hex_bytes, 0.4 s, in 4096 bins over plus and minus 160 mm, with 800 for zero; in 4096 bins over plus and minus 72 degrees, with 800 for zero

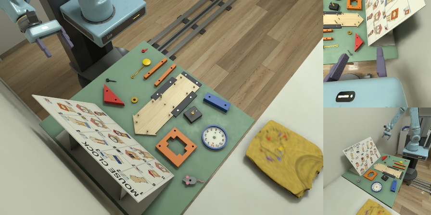R -350 605 507, 52 53 -67, -63 -29 -72, 72. Base. Camera 1610, 1 89 46, 100 -1 0

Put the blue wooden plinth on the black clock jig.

9AC53CB398547FA81F000800800800
